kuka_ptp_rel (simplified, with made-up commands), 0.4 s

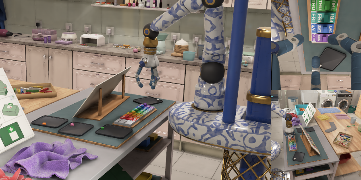R joints -109 16 -106 133 20 54 19, 342 53 153, -1 0 -100, 87 -50 -1, 50, tips 0 -33 147, 29 16 146, -28 16 146. Torso joints 484. Base. Camera -315 1705 608, 39 -88 -26, -91 -41 4

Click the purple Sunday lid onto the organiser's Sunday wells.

PTP_REL {A1 -4.11, A2 3.14, A3 -4.40, A4 -0.83, A5 2.08, A6 3.62, A7 -1.00}
